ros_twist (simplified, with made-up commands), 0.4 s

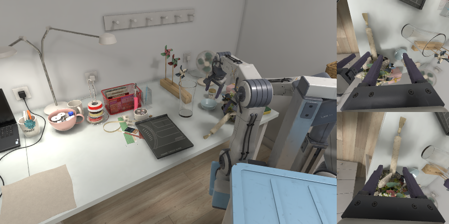R 616 198 143, 39 22 -90, 38 85 37, 58. L 641 310 247, 42 11 -90, 47 83 32, 58. Camera -403 326 786, 82 17 -55, 22 -98 1

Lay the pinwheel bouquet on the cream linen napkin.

right_twist: {linear: {x: 0.005, y: 0.024, z: -0.039}, angular: {x: 0.07, y: -0.07, z: -0.09}}
right_gripper: {position: 0.058}
left_twist: {linear: {x: 0.000, y: 0.000, z: 0.000}, angular: {x: 0.00, y: 0.00, z: 0.00}}
left_gripper: {position: 0.058}
